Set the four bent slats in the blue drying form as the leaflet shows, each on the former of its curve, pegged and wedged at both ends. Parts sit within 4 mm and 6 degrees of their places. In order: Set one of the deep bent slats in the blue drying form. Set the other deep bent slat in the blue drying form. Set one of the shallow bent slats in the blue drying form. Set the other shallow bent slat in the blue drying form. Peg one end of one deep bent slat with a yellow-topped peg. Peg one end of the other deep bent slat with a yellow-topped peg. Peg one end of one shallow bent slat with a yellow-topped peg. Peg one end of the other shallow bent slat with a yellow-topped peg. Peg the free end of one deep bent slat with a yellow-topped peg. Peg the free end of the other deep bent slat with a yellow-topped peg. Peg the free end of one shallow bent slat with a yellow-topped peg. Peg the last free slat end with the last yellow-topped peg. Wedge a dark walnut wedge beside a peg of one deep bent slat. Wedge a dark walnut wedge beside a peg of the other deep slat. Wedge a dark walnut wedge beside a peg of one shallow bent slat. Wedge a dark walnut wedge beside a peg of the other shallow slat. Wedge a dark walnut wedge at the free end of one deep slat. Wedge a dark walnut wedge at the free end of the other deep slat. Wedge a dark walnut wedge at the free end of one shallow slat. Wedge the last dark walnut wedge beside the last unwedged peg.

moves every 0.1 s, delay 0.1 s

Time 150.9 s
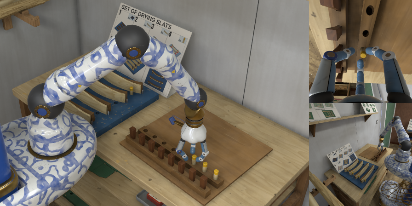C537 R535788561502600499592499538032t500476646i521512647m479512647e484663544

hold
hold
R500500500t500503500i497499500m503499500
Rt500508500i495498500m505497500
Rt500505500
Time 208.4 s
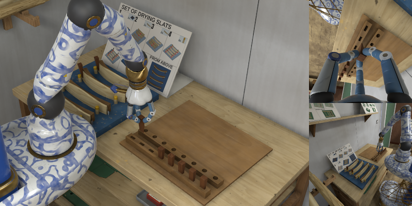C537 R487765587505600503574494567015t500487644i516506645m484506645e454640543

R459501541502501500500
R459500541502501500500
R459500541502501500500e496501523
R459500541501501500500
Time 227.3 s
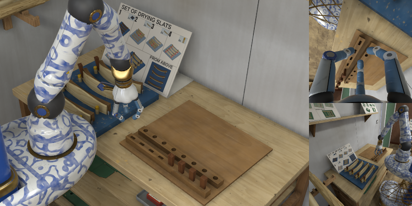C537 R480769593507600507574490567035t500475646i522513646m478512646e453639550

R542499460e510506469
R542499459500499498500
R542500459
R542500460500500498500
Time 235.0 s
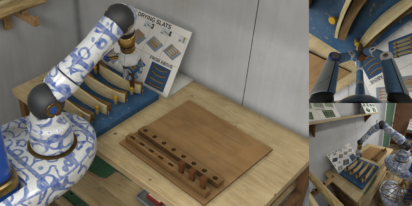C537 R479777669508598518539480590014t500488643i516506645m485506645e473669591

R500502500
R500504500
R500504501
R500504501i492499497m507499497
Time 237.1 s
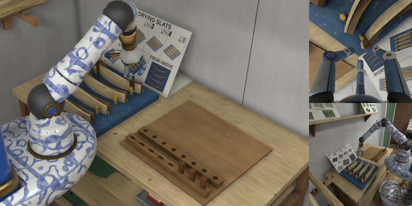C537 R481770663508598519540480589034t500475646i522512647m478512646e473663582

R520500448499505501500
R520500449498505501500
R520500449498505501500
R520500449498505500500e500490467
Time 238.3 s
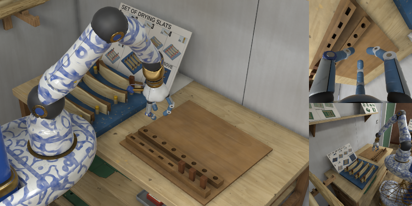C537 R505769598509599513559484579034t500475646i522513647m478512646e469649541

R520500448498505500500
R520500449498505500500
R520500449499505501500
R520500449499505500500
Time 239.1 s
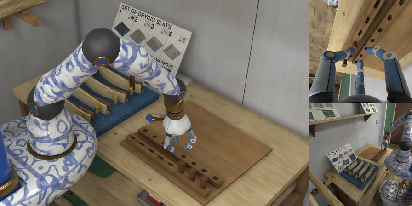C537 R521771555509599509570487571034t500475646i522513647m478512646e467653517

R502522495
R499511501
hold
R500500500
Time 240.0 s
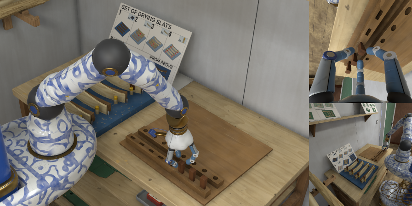C537 R523782549509599508571487570034t500475646i522513647m478512646e472658516

R500514500501501501500
R500513500
R500508500
hold
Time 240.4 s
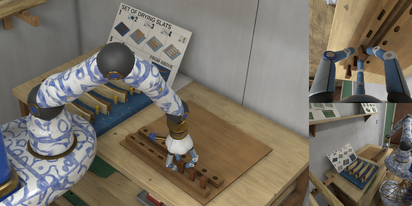C537 R523786549509599509571487569034t500475646i522513647m478512646e475661516

hold
Rt500502500i498498500m502499500
Rt500508500i493496500m507496500
Rt500511500i490494500m510495500
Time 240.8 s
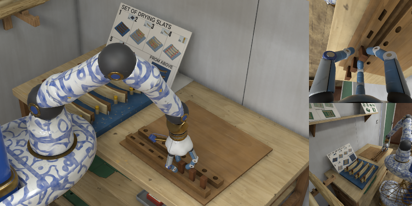C537 R523787549509599509571487569034t500475646i521513647m478512646e476661516

Rt500503499i496498499m503498499
Rt500504498i493496497m507496497
Rt500505496i490495493m510495494
Rt500506497i490495494
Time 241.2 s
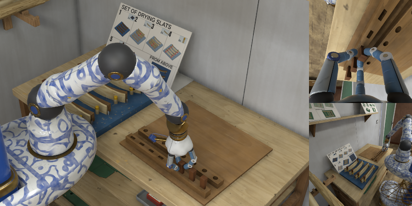C537 R523787549509599509571487569020t500483646i516509646m483509646e476661516

Ri490496495
hold
Rt500501500
R500498500
R500492500
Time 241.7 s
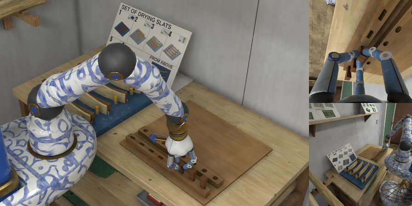C537 R523787549509599509571487569015t500488643i515506645m484506645e476661516

R500483500
R500469500i491498496
R498458502
R491458512500499500500
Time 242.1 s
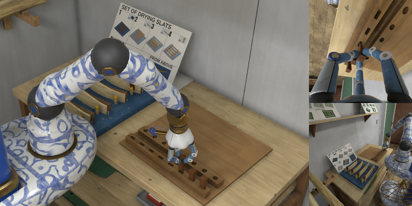C537 R523778549509599509572487569015t500488644i515506645m484506645e471657515

R484466524500497500500e478480509
R478481537501496500500e487485514
R473494542501495500500e494489520
R470500546501495500500e498491524
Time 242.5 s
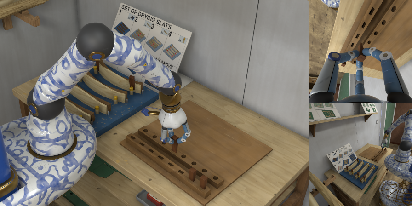C537 R516766561509599510569487571015t500488644i515506645m484506645e462649519

R470500546501495500500
R470500545501495500500
R471500546501495501500
R471500546501495501500
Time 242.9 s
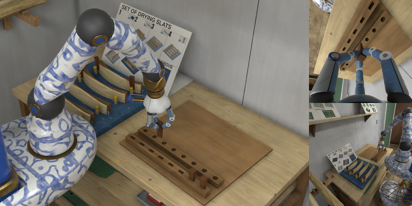C537 R505766578509599511564486576015t500488644i515506645m484506645e461645531

R471500546501495500500i490499496
R470500545501495500500e501499526
R470500546501495500500e503501525
R470500545501495500500
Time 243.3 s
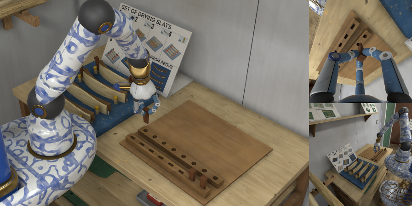C537 R492766600509599512558485580015t500488644i515506645m484506645e461643543

R470500545501495500500
R470499545501495500500m510499496
R471499545501495500500
R471500545501495500500
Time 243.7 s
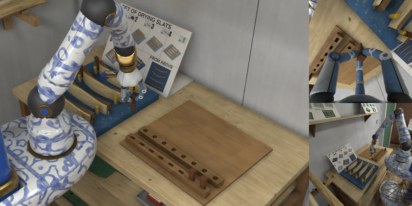C537 R480766619509599513552484584015t500488644i515506645m484506645e461644556

R471500545501495500500e504509529
R470499545501495500500
R471500545501495500500
R471501544501495500500
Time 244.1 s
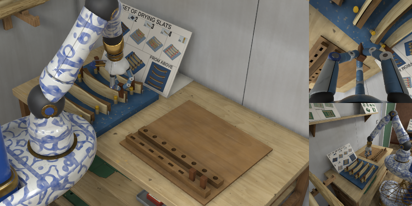C537 R468766638508599514545484588015t500488644i515506645m484506645e462647569

R474503539501495500500
R482507527
R490510515
R497507506
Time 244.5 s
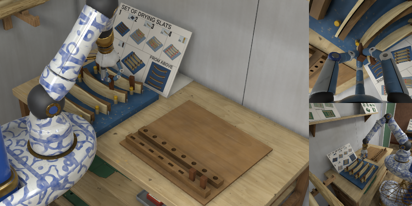C537 R459769653508599515541483590015t500488644i515506645m484506645e461653582

hold
R500500499501499500500
hold
hold
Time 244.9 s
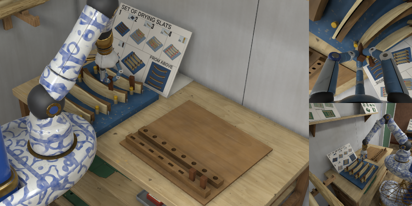C537 R458770653507598516540483590015t500488644i515506645m484506645e461654584

hold
R500505501500500499500
R500511503501500498500e501506508
R501516503
R503517502
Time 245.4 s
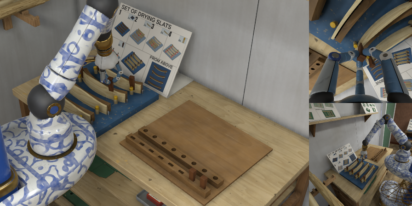C537 R458771654508598516539482590015t500488644i515506645m484506645e461655585

R506512500
R509506498
R512502495
R511500495
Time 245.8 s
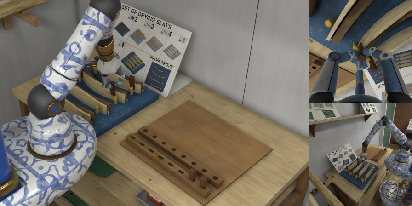C537 R460777654509598517539481590015t500488644i515506645m484506645e463658587

Rt500502499
R502499499
hold
R500500500t500501499
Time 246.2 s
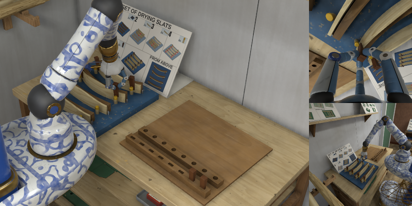C537 R463777653509598517539481590014t500488643i515506645m484506645e464658586

hold
R500502500
R500504500
R500506500
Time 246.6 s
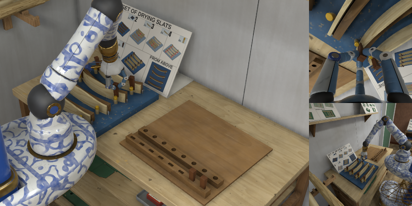C537 R463778653509598517539481590014t500488643i515506645m484506645e464658586

R500505500t500501500i493499498m507499498
R500503500i497500499m502500499
Rt500499500i501500500m499500500
Rt500498500i501501500m499501500
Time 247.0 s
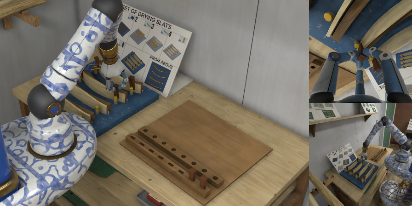C537 R463780653509598517539481590015t500488643i516506645m484506645e464659587

Rt500497500i501501500m499501500
Rt500497500i502501500m498501500
Rt500496500i503502500m497502500
hold
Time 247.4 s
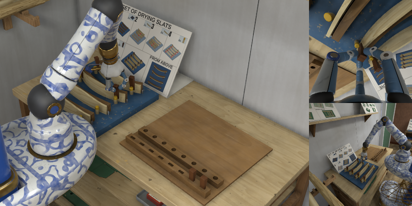C537 R463780653509598517539481590020t500485643i517507645m482507646e464659587

Rt500494502i503503501m498503501
Rt500494503i502503501m499503501
R500499500t500494503i502503501m499503501
R500492499
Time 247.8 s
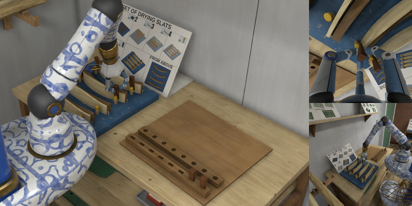C537 R463780653509598517539481590029t500479645i521510646m479510646e464659587

R501484497t500498500i501502500
R505476490499501500500m499501500
R511474482499502500500t500499500
R520482469499503500500
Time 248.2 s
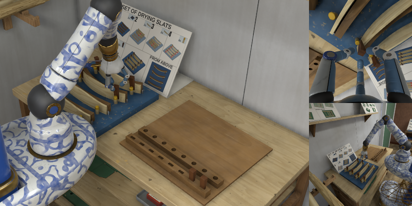C537 R464774651509598516540481590033t500476646i522512646m479512647e464655583

R527493458499504501500
R530499453499505501500e507491465
R531500452498505501500e507493465
R531500453498504501500
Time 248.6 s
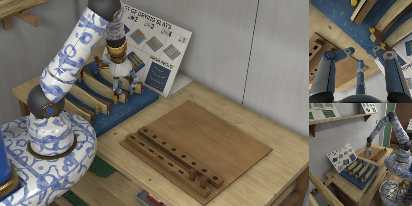C537 R474769635509598515545482587034t500475646i522513646m478512647e464649569

R531500453498504501500
R531500452498505501500
R531500452498505501500
R531500452498505501500
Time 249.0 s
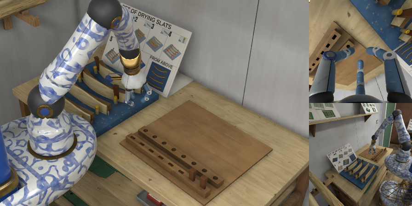C537 R487769615508599512551485585034t500475646i522513646m478512647e465647555

R531500452498505501500e504501467
R531500452498505501500
R531500452499505501500
R530500453498505501500
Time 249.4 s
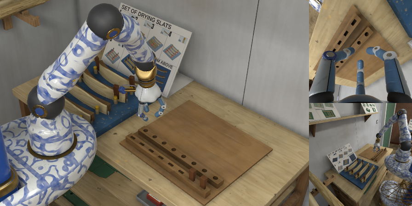C537 R499769594507599510557488581034t500475646i522513646m478512647e467647541

R530500452498505501500
R531500452498505500500
R531499451498505500500e502509472
R530499452498505501500
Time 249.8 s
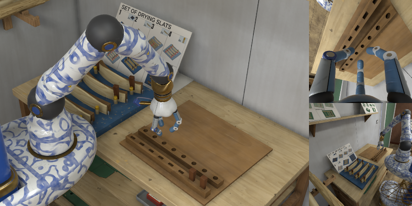C537 R511769574506600508563490577034t500475646i522513646m478512647e467649529

R531500452498505501500
R531501452498505501500
R529503454499505500500
R525515461499504500500
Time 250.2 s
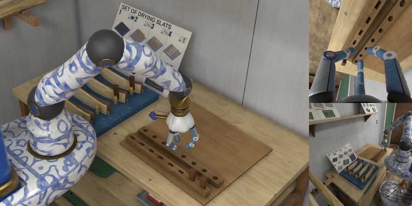C537 R522769556504600506568493573034t500475646i522513646m478512647e469654518

R518528471499503500500
R510530485499502500500e516520493
R504523495e511514497
R500512501e506506501
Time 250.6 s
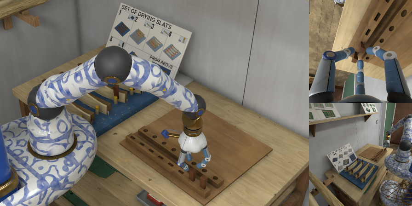C537 R531777541503600505572494569035t500475646i522513646m478512647e474662512

Re502501502
hold
hold
hold
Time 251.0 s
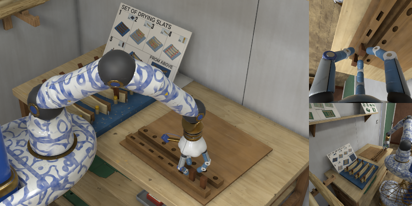C537 R532782540504600504572494569035t500475646i522513646m478513647e476664512

R500505500
R500511500499500500500
R500513500499499501500
R500512500
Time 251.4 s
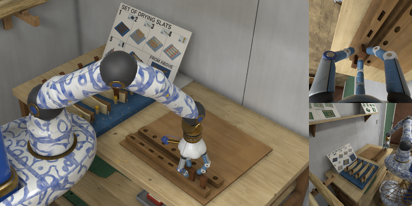C537 R532785540503600503572495570035t500475646i522513646m478513647e477665512

R500507499
hold
R500500500
Rt500502500i498499500m502499500
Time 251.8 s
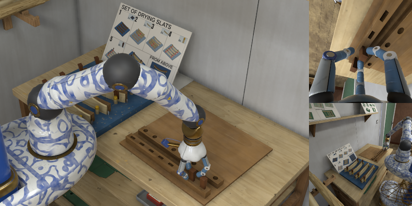C537 R532787540503600503571496570034t500475646i522513646m478513647e479667512

Rt500508500i493496500m507496500
Rt500511500i490494500m510494500
Rt500502499i497498499m504498499
Rt500504498i493496497m507496497
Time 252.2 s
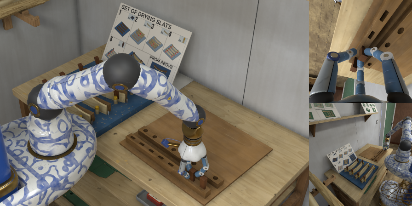C537 R532787540503600503571496570020t500483646i517509647m483509647e479667512

Rt500506497i490495494m511495494
hold
Rt500504498m510496495
hold
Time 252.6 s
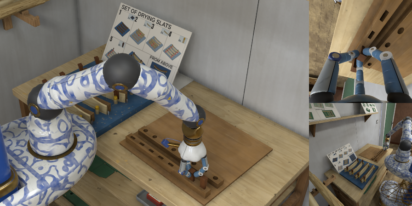C537 R532787540503600503571496570015t500488644i516506645m485506646e479667512

hold
R500498500
R500491500
R500481500
R499466500i490498496
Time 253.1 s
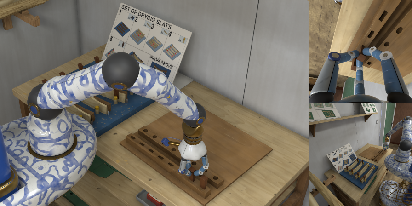C537 R532785540503600503571496570014t500488643i516506645m485506645e478666512

R497455503e478478499
R486460515500499500500m510498496
R474472527501498500500
R465486536501498500500
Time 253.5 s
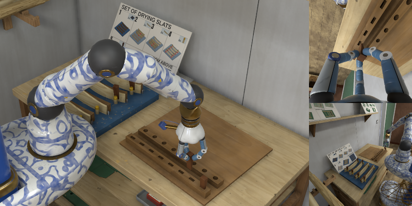C537 R528769544503600503571495570014t500488643i516506645m485506645e470657513

R461495540501498500500
R460500542501498500500
R460500542501498500500e490486521
R460500542501498500500
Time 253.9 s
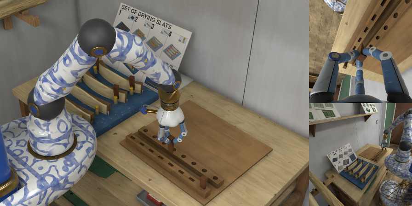C537 R514767559504600504569494572014t500488643i516506645m485506645e463648523

R460500541502498500500
R460501541502498500500
R460500542502498500500m510499496
R460500542501498500500e493493525
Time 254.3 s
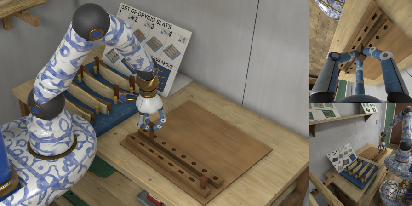C537 R496767578506600506567492574014t500488643i516506645m485506645e458642534

R460500542501498500500
R460500541502498500500
R460500542502497500500
R459500541
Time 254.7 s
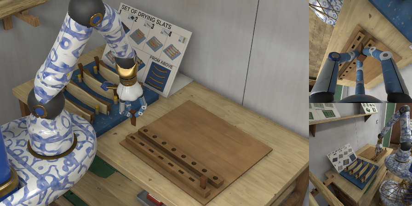C537 R479767596507599507565490576014t500488643i516506645m485506645e454639546

R459500542501498501500
R460500541502498500500e497503526
R460500541502498500500t500500501
R460500541502498500500
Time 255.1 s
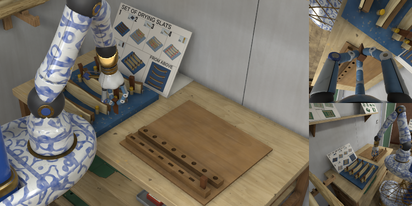C537 R463767614508599509562488577014t500488643i516506645m485506645e451639558

R460500541501498500500
R461501540501498500500t500501499
R463502537501498500500
R473505527e500509524
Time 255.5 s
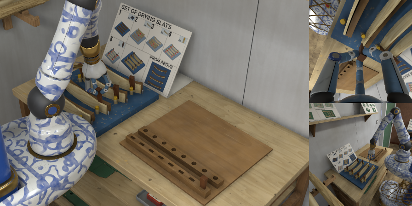C537 R447767631508599510560487579015t500488644i516506645m485506645e449642571

R484508515501499500500
R494506506i489499496
R498502502
hold
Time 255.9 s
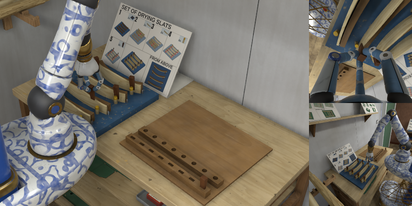C537 R441769637508599511559486580014t500488644i516506645m485506645e449645580

hold
hold
R501506501501499500500
R501512501501499499500
R502516501
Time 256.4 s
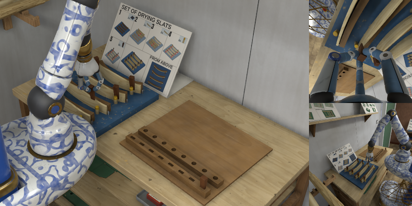C537 R441770638508599512559486580014t500488644i516506645m485506645e449645580

R503516501
R507512499
R509506496
R510502493
